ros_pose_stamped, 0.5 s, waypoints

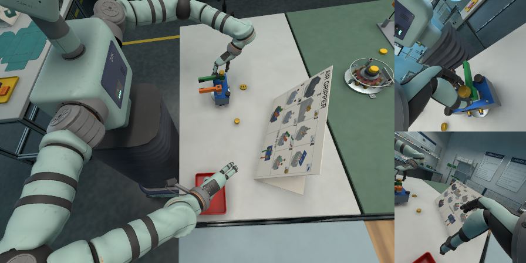R 388 -308 1086, 14 50 -85, 88 32 34, 81, tips 13 -10 103, 18 89 104, 3 90 105. L 443 201 989, 0 -1 -100, 92 38 0, 32, tips 12 -17 105, 18 -62 105, 4 -62 105. Base. Camera 386 -480 1714, -9 46 -88, 99 -3 -12
right_pose: {position: {x: 0.3878, y: -0.3077, z: 1.0857}, orientation: {x: -0.520, y: -0.810, z: -0.261, w: 0.079}}
right_gripper: {position: 0.0806}
right_thumb: {thumb_x: 0.0126, thumb_y: -0.0103, thumb_z: 0.1033}
right_index: {index_x: 0.0178, index_y: 0.0890, index_z: 0.1043}
right_middle: {middle_x: 0.0034, middle_y: 0.0896, middle_z: 0.1053}
left_pose: {position: {x: 0.4427, y: 0.2013, z: 0.9890}, orientation: {x: 0.555, y: 0.832, z: -0.003, w: 0.004}}
left_gripper: {position: 0.0323}
left_thumb: {thumb_x: 0.0124, thumb_y: -0.0168, thumb_z: 0.1047}
left_index: {index_x: 0.0176, index_y: -0.0619, index_z: 0.1052}
left_middle: {middle_x: 0.0036, middle_y: -0.0615, middle_z: 0.1054}
base: {forward: 0.0000, left: 0.0000, turn_left: 0.000}

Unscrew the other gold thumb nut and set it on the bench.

right_pose: {position: {x: 0.3875, y: -0.3075, z: 1.0859}, orientation: {x: -0.520, y: -0.810, z: -0.261, w: 0.079}}
left_pose: {position: {x: 0.4424, y: 0.2017, z: 0.9889}, orientation: {x: 0.566, y: 0.824, z: 0.002, w: 0.001}}
left_gripper: {position: 0.0315}
left_thumb: {thumb_x: 0.0125, thumb_y: -0.0166, thumb_z: 0.1047}
left_index: {index_x: 0.0177, index_y: -0.0619, index_z: 0.1051}
left_middle: {middle_x: 0.0026, middle_y: -0.0620, middle_z: 0.1054}
base: {forward: 0.0002, left: -0.0003, turn_left: 0.000}
